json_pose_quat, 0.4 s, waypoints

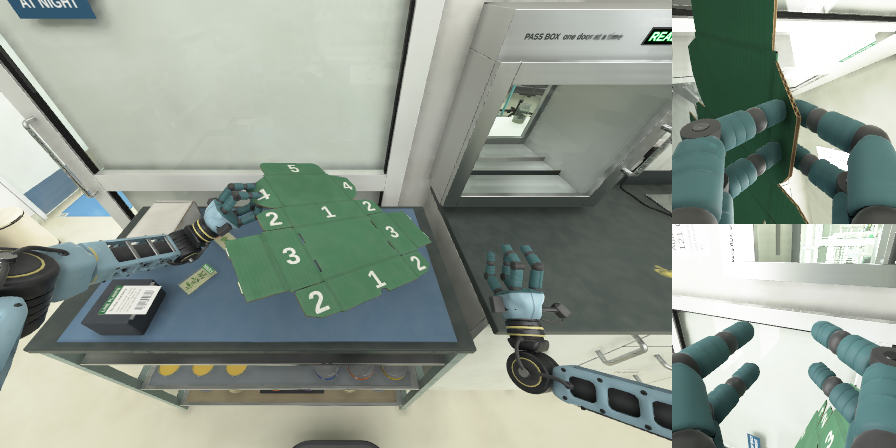R 466 -371 1103, 93 -5 37, 37 -3 -93, 41, tips 19 -29 131, 19 28 131, -19 28 131, -19 -28 131. L 616 194 1152, 45 -80 39, -20 34 92, 0, tips 18 9 127, 19 -5 126, -19 -8 126, -19 6 126. Base. Head 0 45. Camera 135 -1 1527, 71 0 -71, 0 -100 0
{"right": {"position": [0.466, -0.371, 1.103], "rotation": [0.565, -0.388, 0.406, -0.604], "gripper": 0.041, "thumb": [0.019, -0.029, 0.131], "index": [0.019, 0.028, 0.131], "middle": [-0.019, 0.028, 0.131], "ring": [-0.019, -0.028, 0.131]}, "left": {"position": [0.616, 0.194, 1.152], "rotation": [0.805, 0.535, 0.139, 0.215], "gripper": 0.000, "thumb": [0.018, 0.009, 0.127], "index": [0.019, -0.005, 0.126], "middle": [-0.019, -0.008, 0.126], "ring": [-0.019, 0.006, 0.126]}, "base": [0.000, 0.000, 0.000], "head": [0.000, 0.784]}

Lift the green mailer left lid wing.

{"right": {"position": [0.389, -0.261, 1.093], "rotation": [0.622, -0.422, 0.372, -0.544], "gripper": 0.042, "thumb": [0.019, -0.029, 0.132], "index": [0.019, 0.029, 0.131], "middle": [-0.019, 0.029, 0.131], "ring": [-0.019, -0.029, 0.131]}, "left": {"position": [0.617, 0.194, 1.152], "rotation": [0.806, 0.533, 0.142, 0.215], "thumb": [0.019, -0.002, 0.121], "index": [0.019, 0.010, 0.117], "middle": [-0.019, 0.015, 0.111], "ring": [-0.019, -0.014, 0.113]}, "head": [0.000, 0.783]}
